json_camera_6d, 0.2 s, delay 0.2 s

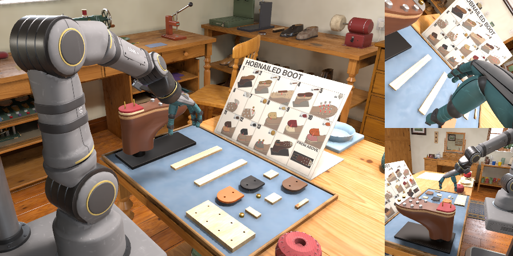R -25 -3 989, 1 90 43, 76 -28 58, 74, tips 13 -4 104, 18 83 105, 3 83 106. Base. Camera 609, -1 -90 -43
{"arm": {"position": [-0.025, -0.003, 0.989], "rotation": [-0.644, -0.326, 0.692, 0.765, -0.283, 0.578], "gripper": 0.074, "thumb": [0.013, -0.004, 0.104], "index": [0.018, 0.083, 0.105], "middle": [0.003, 0.083, 0.106]}, "base": [0.000, 0.000, 0.000]}

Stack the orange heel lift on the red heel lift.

{"arm": {"position": [0.052, 0.085, 0.966], "rotation": [-0.642, -0.324, 0.695, 0.766, -0.283, 0.577], "gripper": 0.074, "thumb": [0.013, -0.004, 0.104], "index": [0.018, 0.083, 0.105], "middle": [0.003, 0.084, 0.106]}, "base": [0.000, 0.000, 0.000]}
